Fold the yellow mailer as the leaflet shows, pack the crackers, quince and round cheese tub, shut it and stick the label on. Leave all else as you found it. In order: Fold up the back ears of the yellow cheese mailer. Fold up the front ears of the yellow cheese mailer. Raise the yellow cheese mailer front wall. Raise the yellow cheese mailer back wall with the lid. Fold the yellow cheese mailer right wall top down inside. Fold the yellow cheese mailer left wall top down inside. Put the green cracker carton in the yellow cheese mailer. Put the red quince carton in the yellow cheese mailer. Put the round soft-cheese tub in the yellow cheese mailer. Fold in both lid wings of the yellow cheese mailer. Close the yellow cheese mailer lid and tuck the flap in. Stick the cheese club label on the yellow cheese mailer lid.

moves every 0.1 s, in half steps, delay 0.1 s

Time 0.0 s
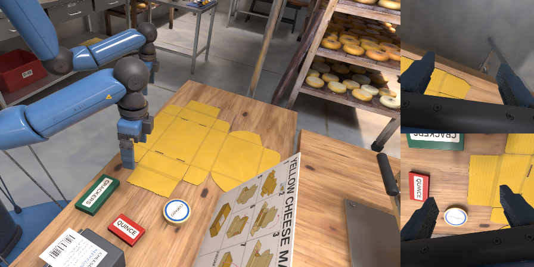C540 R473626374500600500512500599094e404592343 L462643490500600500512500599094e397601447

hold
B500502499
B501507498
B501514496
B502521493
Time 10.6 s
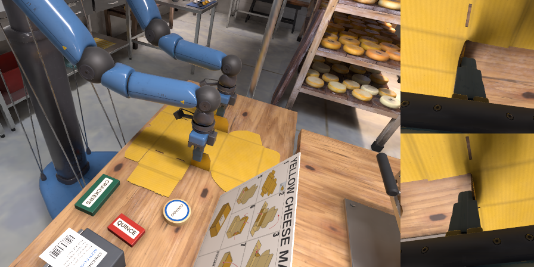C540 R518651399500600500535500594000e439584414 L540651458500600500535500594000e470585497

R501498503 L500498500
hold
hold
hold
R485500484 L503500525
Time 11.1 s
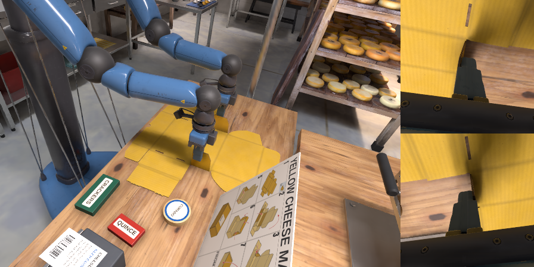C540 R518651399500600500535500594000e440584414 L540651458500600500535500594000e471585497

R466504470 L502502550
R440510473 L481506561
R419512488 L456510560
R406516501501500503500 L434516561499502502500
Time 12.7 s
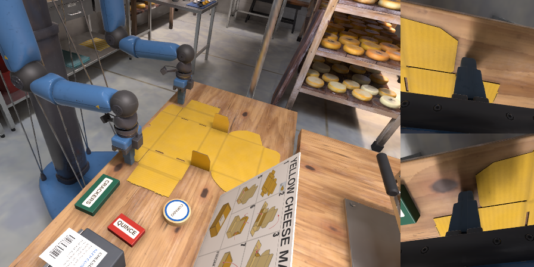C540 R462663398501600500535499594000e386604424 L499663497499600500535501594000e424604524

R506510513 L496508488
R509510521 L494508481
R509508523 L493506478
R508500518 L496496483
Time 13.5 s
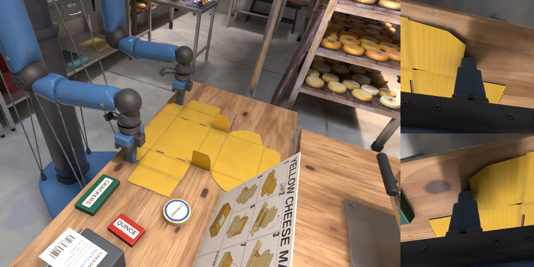C540 R463660401499600498535502594000e386605424 L498660494500600501534499594000e424605524

R506470517 L494470483497500501500
R501496498 L502496501
R493524480 L509524521
R493538480 L507538520
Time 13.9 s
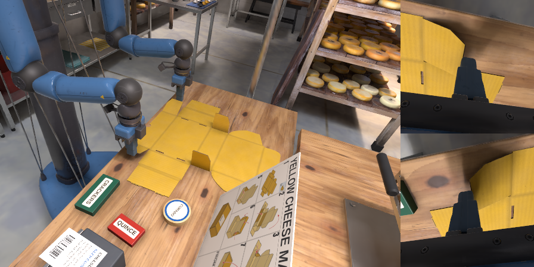C540 R463658400500600499535501594000e386605424 L498657495500600501534499594000e424605524

R498538495 L502540507
R503526510 L495526492
R506506517 L492506482
R507486515 L494486483
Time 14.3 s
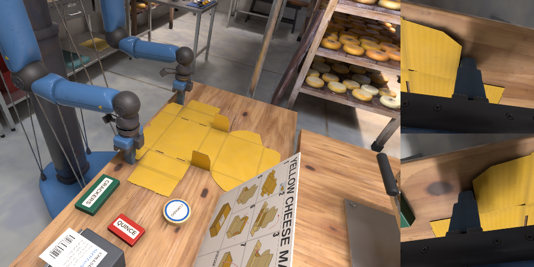C540 R463663401500600499535501594000e386605424 L498663494500600501534499594000e424605524

R507472515 L496472483
R507464520 L494464481
R510464523 L492464476
R511468528 L491468473
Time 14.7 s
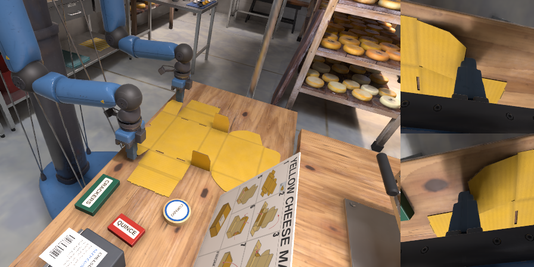C540 R464657403500600499535501594000e387604423 L497657492500600501535499594000e424604524

R512472530 L490472470
R513478533 L487476465
R514482535 L488480463
R516482536 L488484463
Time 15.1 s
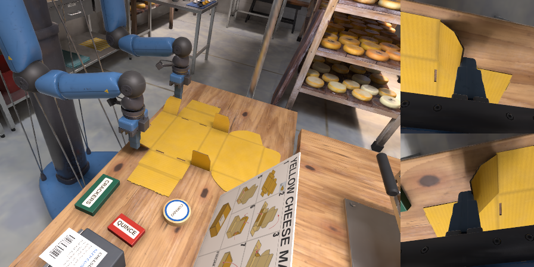C540 R466651409500600499535501594000e388604424 L494650486500600501535499594000e426605523

R516484538 L486486463
R516494542 L481494459
R516506547 L481504454
R517516545 L481516454
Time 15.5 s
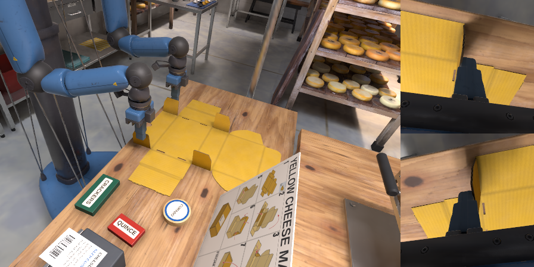C540 R470649420500600499535500594000e391604424 L491649475500600501534499594000e427604521

R517526541 L484524458
R515534534 L487532465
R511538528 L491538473
R506536519 L494538483
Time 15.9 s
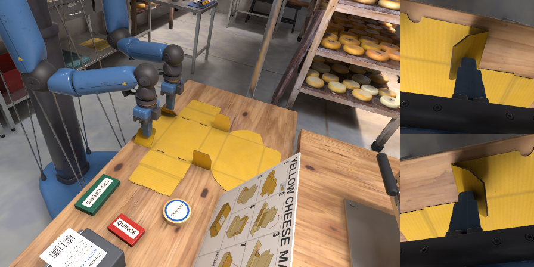C540 R473656428500600500535500594000e393604425 L488656467500600501534499594000e428604519

R505534510 L495534490
R502528505 L496526494
R501516503 L499516497
R499492497 L500494504
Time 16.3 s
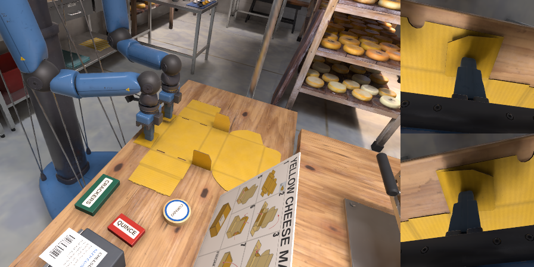C540 R474661429500600500535500594000e394604425 L487661466500600500534500594000e428604519

R495472490 L503472510
R491460477 L509460521
R489458468 L513458533
R482466457 L515466544
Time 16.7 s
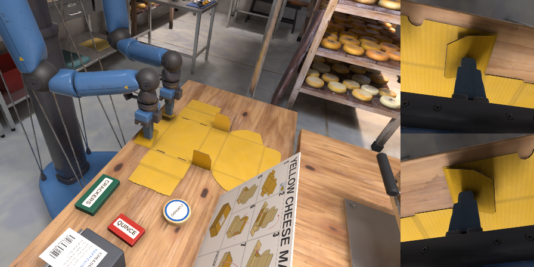C540 R472655426500600500535500594000e392604424 L489655469500600500534500594000e427604520

R481476454 L518476548
R488488470 L512488530
hold
hold
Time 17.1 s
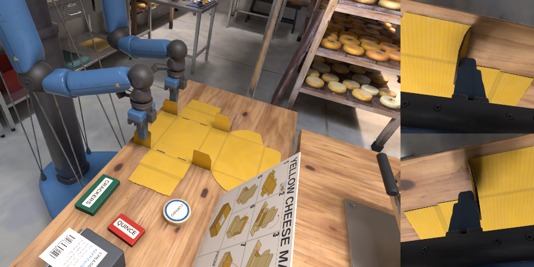C540 R469651418500600500535500594000e390604424 L491650477500600500534500594000e427604522

R500500500 L500500500
hold
R507500492500498500500 L505500510500506500500
R526500478500494500500 L514502531500522500500
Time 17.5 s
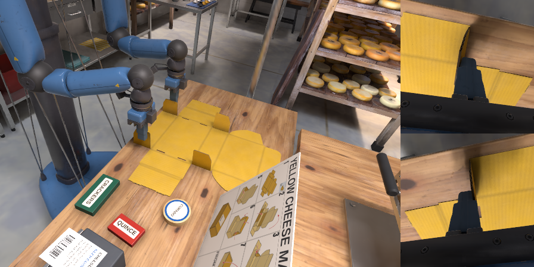C540 R470651418500600500534500594000e391604424 L492650477500600500535500594000e427604522

R543502471500488500540 L519504546500532500500
R554504476500482500540 L516504547500532500500
R560504488501476498540 L512504537500532500500
R559504507500476496540 L505504521500532500500
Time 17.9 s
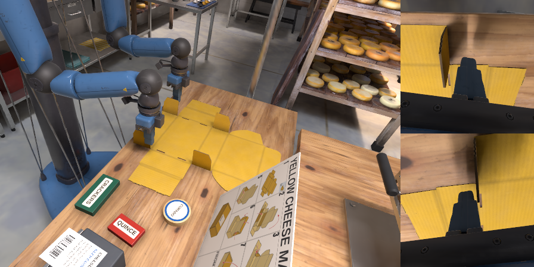C540 R482651413501600500521499598006e402603422 L495651487500600500558500582000e425605523

R551504524501476492540 L498504510500534500500
R543502533502472490540 L497504503500536500500
R537502538502468488540 L496504500500534500500
R536506541502468488540 L497504501500534500500
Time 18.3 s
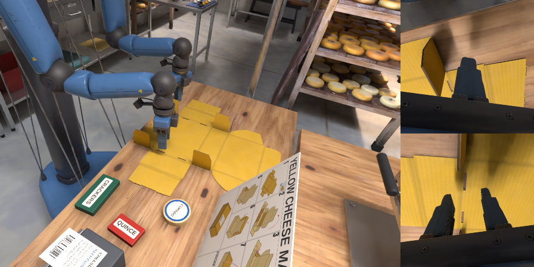C540 R491652418506600502503498600056e408601423 L495652488499600500575501566000e424605524

R537510544502468490530 L498502499500534500540
R539514545504468491500 L500502500500534500540
R543514544504468489500 L500502500500536500540
R546510543504468489500 L500502500501536498540
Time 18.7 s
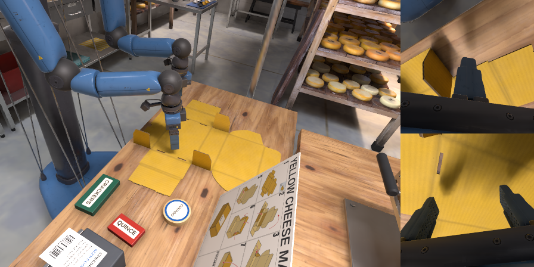C540 R499655428513599506478496597094e412600425 L495653488499600500590501544000e424605524

R544504542504468489500 L500502500501534498540
R540498541502466488500 L499502502500534500540
R536496541502466490500 L499502502500534500540
R533498542502468490500 L499502502500534500540
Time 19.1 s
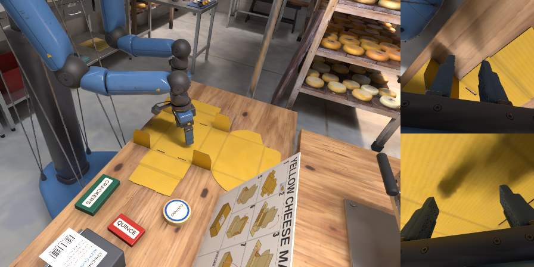C540 R509656439519597513451497587094e418597426 L495654489500600500599500514059e424605524

R529504541502472490500 L500502500500534500535
R523516536501480492500 L500502500500534500500
R516524525501488496500 L498504499500534500500
R508528514501494498500 L494504498500534500500
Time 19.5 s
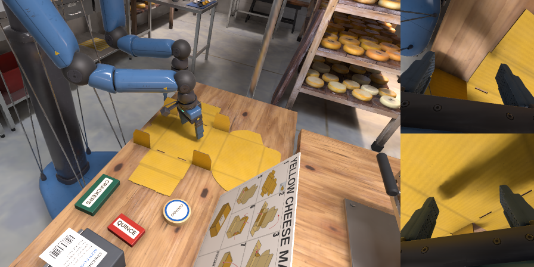C540 R515659447521596518437500578094e423595428 L494654489500600500599500488094e423605524

R502530507 L492506493500534500500
R499530502 L491506484500530500500
R497530501 L492506482500522500500
R498532499 L498506489
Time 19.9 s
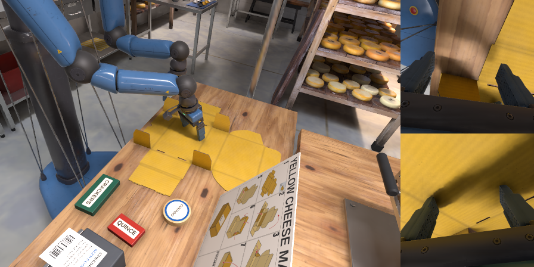C540 R515662447522596518436500577094e424595429 L492655486500600500595500467094e423604524

hold
hold
hold
L504500500
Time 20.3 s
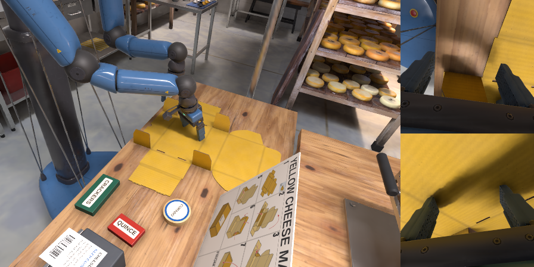C540 R515662447522596518436500577094e424595429 L492656485501600500594500465094e423605524

hold
L509502499
L511504500
L509504499
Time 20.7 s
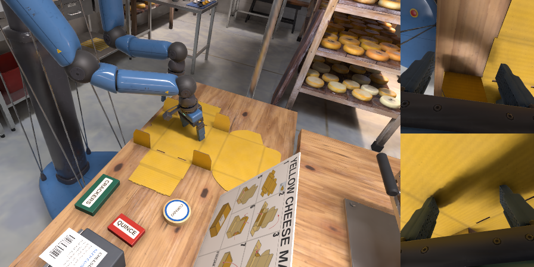C540 R515662447522596518436500577094e424595429 L492656486501600500594500465094e423605524

hold
hold
L495502473
L489504451
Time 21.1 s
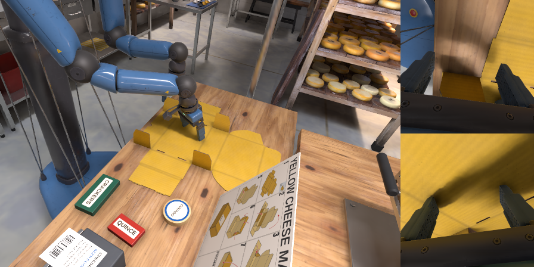C540 R515662447522596518436500577094e424595429 L491656482501600500594499466094e424605524

L499506457501502503500
L514506473
L523500485499500502500
L527494491
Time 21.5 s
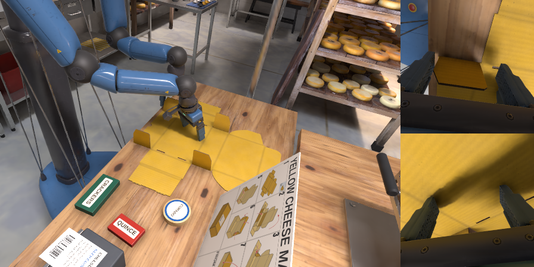C540 R515662447522596518436500577094e424595429 L492656477499600501594501465094e428604521

L532484489
R497532501 L540474485
L544470485
L547472484
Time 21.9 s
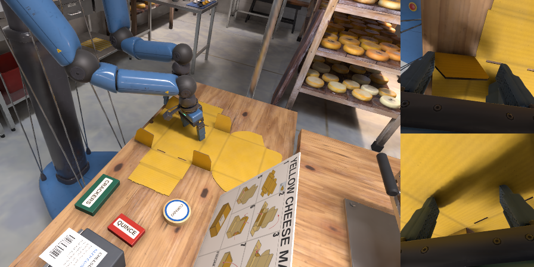C540 R515662448523596518437500578093e424594429 L498650475498600501594503465094e433603517

L548476482
L550482481
L552490481
L556498481
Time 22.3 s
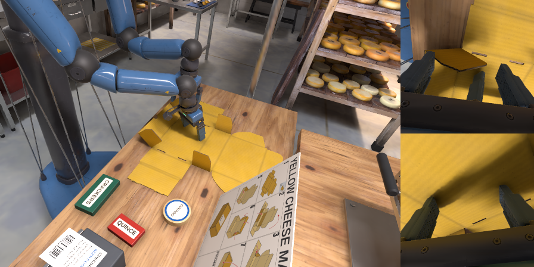C540 R515662448523596518437500578093e424594429 L505645472498600501594503465094e441601513

L556506481
L556514481
L556520481
L553520484
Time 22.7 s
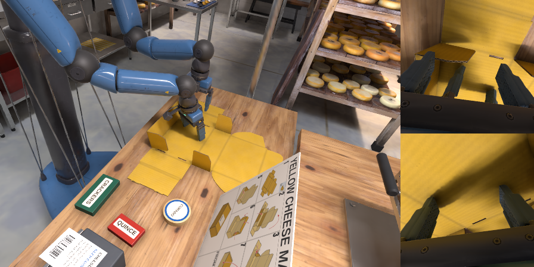C540 R515662448523596518437500578093e424595429 L517645467498600501594502465094e451598508

L536516490
hold
hold
L509510499
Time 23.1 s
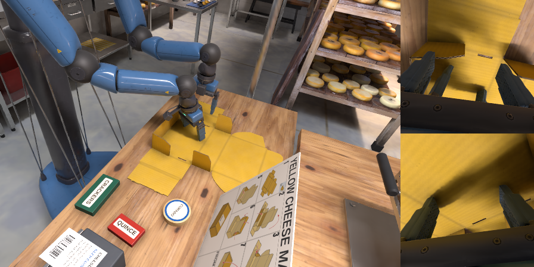C540 R515662448523596518437500578093e424595429 L519646466498600501594502465094e453597506

R496528500
R500510496499502504500
R500488489495506507500
R487462472493506508500
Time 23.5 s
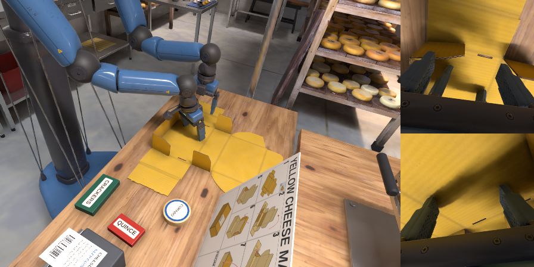C540 R515661447520597516438500579094e425595429 L520646466498600501594503465094e454597506

R473438460492504510500
R455426461490502515500
R449420472487500518500
R449440494487500518500
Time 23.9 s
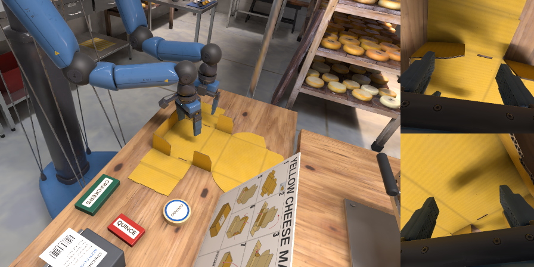C540 R507645439511599508440500580094e421596428 L520646466498600501594502465094e454597506

R452466514490500515500
R451490527491500514500
R454506530494500511500
R470526523495500507500
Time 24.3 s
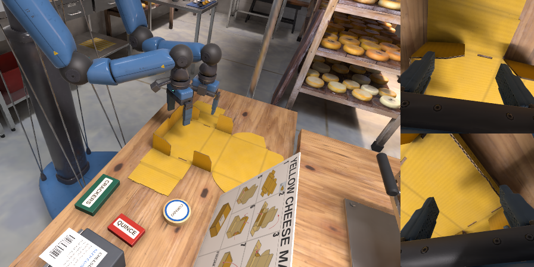C540 R496641444502600501440500580094e417598430 L520646466498600501594502465094e454597506

R489546513
R503572508
R509588505
R509574504
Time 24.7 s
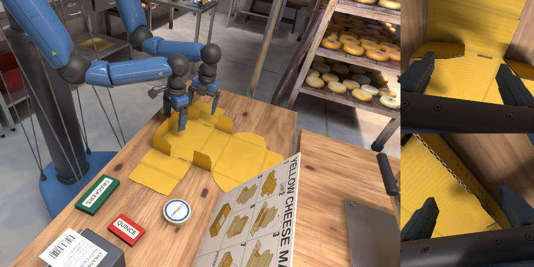C540 R495656446500600500440500580094e417598431 L520646466498600501594502465094e454597506

R508550501
R507536498
R505530498
R503526497
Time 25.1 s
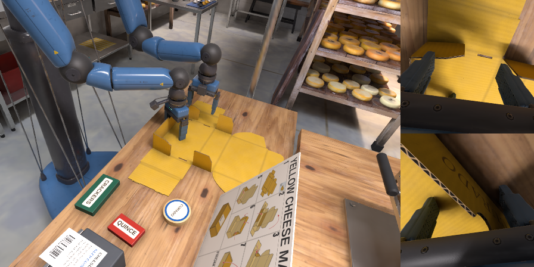C540 R496663446501600499440502580093e418597431 L520646466499600501594502465094e453596506

hold
hold
L511490500
L517470500
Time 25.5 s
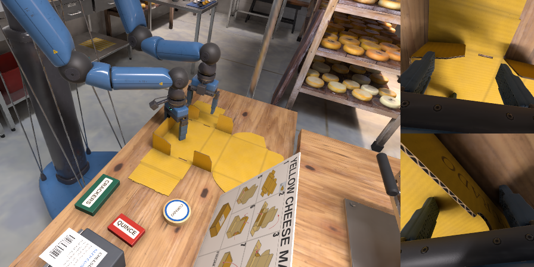C540 R496663446502600498440503580093e418597431 L520644467499600501594502465094e454596506

L526470499501498498500
L535484498
L556502489
L577516478
